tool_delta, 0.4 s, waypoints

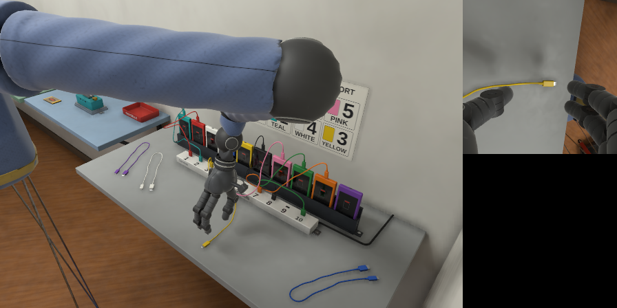R -43 727 757, -15 97 -19, -64 -24 -73, 73, tips 0 -48 177, 15 47 178, -15 47 178. Base. Camera 1661, 0 54 84, 100 -1 0

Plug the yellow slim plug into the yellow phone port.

R500527495510501463469t500516482i500482482m500482482
